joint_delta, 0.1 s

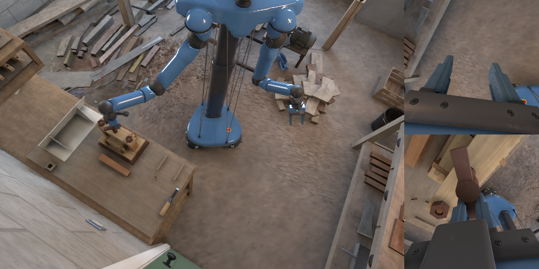R joints 57 45 64 0 -109 16, 404 -717 1111, 0 0 -100, -96 -29 0, 17. L joints 34 -5 134 4 -97 133, 420 421 1117, 49 24 -84, -16 -92 -35, 60. Torso joints 830. Base. Camera 1047 -296 2443, -39 7 -92, 6 100 5

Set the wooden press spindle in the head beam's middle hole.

R497504493500504597483 L500499502500500500500 B500500500
